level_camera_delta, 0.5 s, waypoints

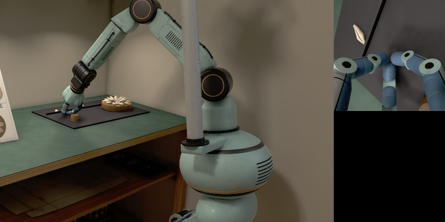R -395 491 1712, -36 81 47, 56 59 -58, 6, tips 0 -11 146, 9 6 147, -9 5 147. Base. Camera 518, 2 25 97, 100 -9 0

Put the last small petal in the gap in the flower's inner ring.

R500470501500500500501t500500500i500500500m500500500 B500500500
